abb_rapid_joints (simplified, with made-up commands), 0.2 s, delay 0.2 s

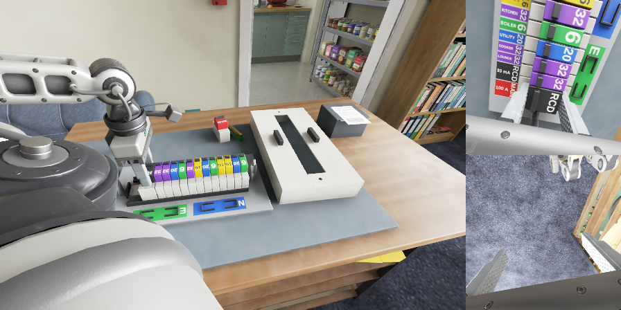R joints 10 121 17 112 -50 101 -153, 298 -357 300, 0 0 -100, 0 100 0, 110. L joints 67 130 -77 138 -84 76 -24, 170 443 79, 1 0 -100, -53 -85 -1, 42. Torso joints 378. Base. Head 49 40. Camera 96 64 411, 51 57 -64, 75 -66 0
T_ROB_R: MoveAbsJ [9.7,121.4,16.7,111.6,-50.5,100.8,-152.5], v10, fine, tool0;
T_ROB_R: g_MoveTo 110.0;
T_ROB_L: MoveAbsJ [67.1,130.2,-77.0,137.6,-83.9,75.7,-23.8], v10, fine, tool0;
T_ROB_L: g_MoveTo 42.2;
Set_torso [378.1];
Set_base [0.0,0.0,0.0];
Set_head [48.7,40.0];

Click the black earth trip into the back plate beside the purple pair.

T_ROB_R: MoveAbsJ [9.6,121.4,16.7,111.7,-50.6,100.6,-152.5], v10, fine, tool0;
T_ROB_L: MoveAbsJ [67.5,130.6,-76.6,137.3,-83.0,75.9,-24.6], v30, fine, tool0;
T_ROB_L: g_MoveTo 55.2;
Set_torso [379.0];
Set_base [0.0,-0.1,0.0];
Set_head [48.6,40.0];
